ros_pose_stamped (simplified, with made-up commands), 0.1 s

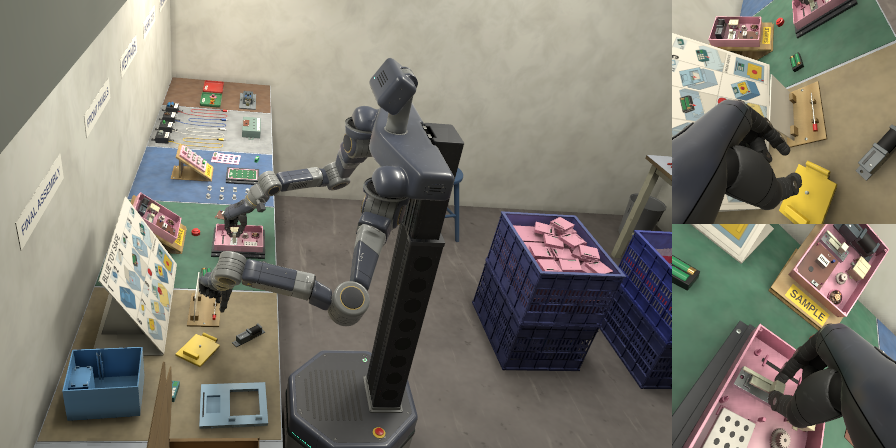R 487 -224 51, 0 0 -100, 100 0 0, 1, tips 15 35 124, 16 57 125, 7 45 63, -10 42 56, -22 42 51. L 509 285 162, 1 0 -100, -35 94 0, 11, tips 15 -28 124, 15 -66 125, 7 -43 74, -10 -40 66, -21 -39 60. Base. Camera 459 1558 1255, -16 -83 -53, -99 10 13
right_pose: {position: {x: 0.4869, y: -0.2238, z: 0.0508}, orientation: {x: 0.707, y: 0.707, z: 0.001, w: 0.001}}
right_gripper: {position: 0.0009}
right_thumb: {thumb_x: 0.0150, thumb_y: 0.0350, thumb_z: 0.1240}
right_index: {index_x: 0.0160, index_y: 0.0567, index_z: 0.1252}
right_middle: {middle_x: 0.0066, middle_y: 0.0452, middle_z: 0.0629}
right_ring: {ring_x: -0.0104, ring_y: 0.0425, ring_z: 0.0561}
right_little: {little_x: -0.0221, little_y: 0.0416, little_z: 0.0508}
left_pose: {position: {x: 0.5089, y: 0.2853, z: 0.1617}, orientation: {x: -0.175, y: 0.985, z: 0.001, w: 0.003}}
left_gripper: {position: 0.0114}
left_thumb: {thumb_x: 0.0146, thumb_y: -0.0282, thumb_z: 0.1242}
left_index: {index_x: 0.0151, index_y: -0.0658, index_z: 0.1254}
left_middle: {middle_x: 0.0067, middle_y: -0.0432, middle_z: 0.0738}
left_ring: {ring_x: -0.0101, ring_y: -0.0399, ring_z: 0.0661}
left_little: {little_x: -0.0210, little_y: -0.0389, little_z: 0.0598}
base: {forward: 0.0000, left: 0.0000, turn_left: 0.000}

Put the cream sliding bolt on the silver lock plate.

right_pose: {position: {x: 0.4864, y: -0.2247, z: 0.0475}, orientation: {x: 0.707, y: 0.708, z: 0.001, w: 0.002}}
right_gripper: {position: 0.0000}
right_thumb: {thumb_x: 0.0168, thumb_y: 0.0487, thumb_z: 0.1195}
right_index: {index_x: 0.0184, index_y: 0.0436, index_z: 0.1204}
right_middle: {middle_x: 0.0065, middle_y: 0.0452, middle_z: 0.0630}
right_ring: {ring_x: -0.0106, ring_y: 0.0427, ring_z: 0.0559}
right_little: {little_x: -0.0217, little_y: 0.0416, little_z: 0.0506}
left_pose: {position: {x: 0.5086, y: 0.2850, z: 0.1619}, orientation: {x: -0.175, y: 0.985, z: 0.000, w: 0.003}}
left_gripper: {position: 0.0113}
left_thumb: {thumb_x: 0.0152, thumb_y: -0.0283, thumb_z: 0.1241}
left_index: {index_x: 0.0150, index_y: -0.0657, index_z: 0.1254}
left_middle: {middle_x: 0.0066, middle_y: -0.0432, middle_z: 0.0736}
left_little: {little_x: -0.0206, little_y: -0.0389, little_z: 0.0600}
base: {forward: 0.0000, left: -0.0002, turn_left: 0.000}
